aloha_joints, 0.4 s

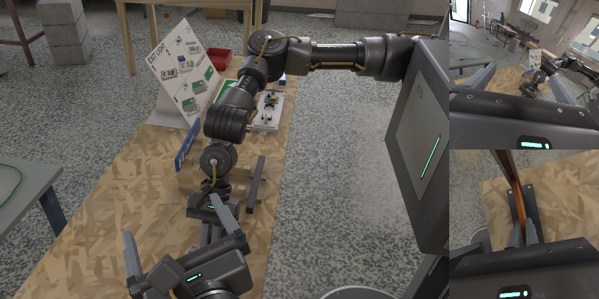R joints 92 -1 -106 81 -44 5 -90, 533 136 889, 4 50 -86, 100 -8 0, 8. L joints 36 66 -2 111 -48 27 -88, 531 330 1205, 50 -86 -7, -84 -50 18, 110. Torso joints 706. Base. Camera 417 625 1570, 12 -77 -62, -99 -15 -1
[0.636, 1.149, -0.042, 1.942, -0.836, 0.477, -1.537, 1.00, 1.605, -0.020, -1.852, 1.408, -0.769, 0.094, -1.578, 0.08, 0.706, 0.000, 0.000, 0.000]

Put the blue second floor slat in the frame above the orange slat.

[0.636, 1.149, -0.042, 1.942, -0.837, 0.477, -1.538, 1.00, 1.607, -0.019, -1.851, 1.411, -0.770, 0.094, -1.576, 0.23, 0.706, 0.000, 0.000, 0.000]
